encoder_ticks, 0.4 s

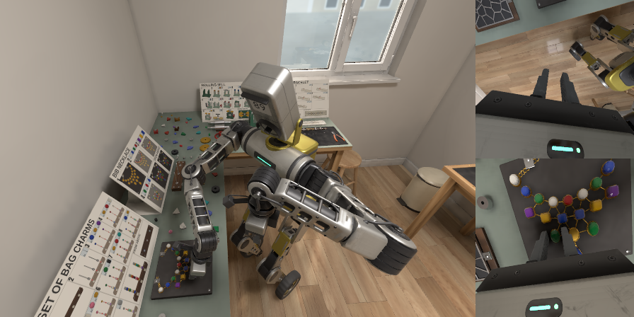R joints 76 -5 -91 65 -121 90 106, 506 48 37, 28 -19 -94, -57 -82 0, 26. L joints 123 55 -89 115 120 -106 4, 340 212 318, 0 -1 -100, -87 -49 1, 24. Torso joints 382. Base. Camera 601 447 877, -49 -61 -63, -78 63 -1
2918,1989,1010,2786,667,3071,3259,26,3444,2672,1033,3357,3412,843,2093,24,382,0,0,2048

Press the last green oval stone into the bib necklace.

2926,1995,1019,2798,675,3079,3259,26,3443,2672,1033,3357,3411,844,2094,24,382,0,0,2048
